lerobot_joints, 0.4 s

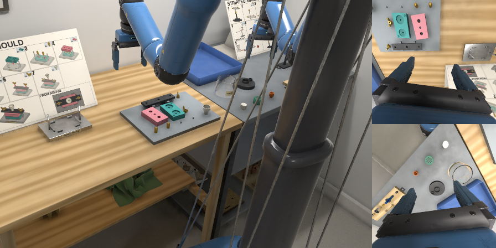R joints 15 12 99 0 -111 2, 484 -325 198, 0 0 -100, 30 96 0, 94. L joints 2 15 99 0 -114 -2, 511 231 217, 0 0 -100, 0 100 0, 94. Torso joints 845. Base. Camera -693 680 844, 71 -42 -56, -45 -89 10
{"right_j1.pos": 15.2, "right_j2.pos": 11.8, "right_j3.pos": 99.3, "right_j4.pos": 0.3, "right_j5.pos": -111.1, "right_j6.pos": 2.1, "right_grip.pos": 100, "left_j1.pos": 2.1, "left_j2.pos": 14.6, "left_j3.pos": 98.9, "left_j4.pos": 0.0, "left_j5.pos": -113.5, "left_j6.pos": -2.1, "left_grip.pos": 100, "t1.pos": 845.0, "forward.pos": 0.0, "left.pos": 0.0, "turn_left.pos": 0.0}

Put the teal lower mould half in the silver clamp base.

{"right_j1.pos": 15.3, "right_j2.pos": 11.7, "right_j3.pos": 99.5, "right_j4.pos": 0.3, "right_j5.pos": -111.2, "right_j6.pos": 2.1, "right_grip.pos": 100, "left_j1.pos": 0.7, "left_j2.pos": 13.5, "left_j3.pos": 98.9, "left_j4.pos": 0.0, "left_j5.pos": -112.4, "left_j6.pos": -0.2, "left_grip.pos": 72, "t1.pos": 845.0, "forward.pos": 0.2, "left.pos": 0.0, "turn_left.pos": 0.0}
